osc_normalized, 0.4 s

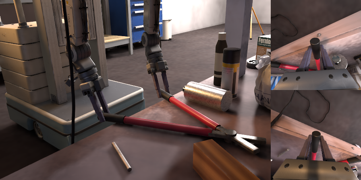R 615 -279 17, 29 9 -95, -31 95 0, 29. L 662 12 16, 40 -18 -90, 42 91 0, 29. Camera 1237 -786 402, -64 69 -35, 75 66 -5

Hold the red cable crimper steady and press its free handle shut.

[0.000, 0.000, 0.000, 0.000, -0.001, 0.013, 1.00, -0.087, -0.211, 0.000, 0.001, -0.001, 0.152, 1.00]
